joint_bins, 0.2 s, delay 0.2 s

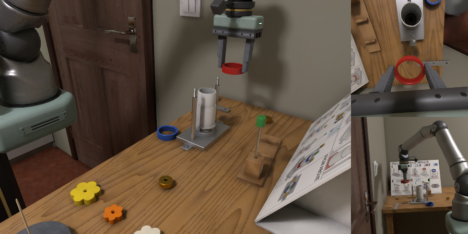R joints 70 34 20 83 -12 64 -47, 359 -484 171, 0 0 -100, 2 100 0, 58. Torso joints 512. Camera -245 -762 349, 70 55 -46, 61 -79 0

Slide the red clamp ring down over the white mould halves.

141 118 126 149 132 116 113 112 128
